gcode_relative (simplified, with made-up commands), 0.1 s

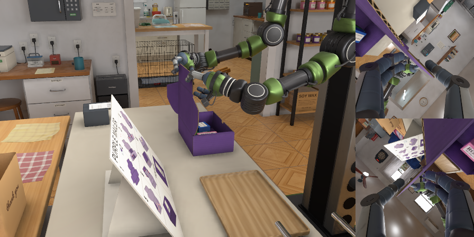R 591 -88 257, 37 89 -26, -64 5 -77, 39, tips 0 -28 146, 12 28 147, -12 28 147. L 590 89 257, 38 -89 -25, 64 6 77, 39, tips 0 29 145, 12 -27 146, -12 -27 146. Base. Camera 876 1119 545, -20 -91 -36, -98 22 -1

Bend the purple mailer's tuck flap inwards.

T1 G91 G1 X-4.6 Y2.0 Z-3.1 A-5.7 B-11.1 C1.7 S35.9
T2 G91 G1 X-4.8 Y-2.5 Z-2.7 A6.2 B-11.0 C-1.8 S36.5
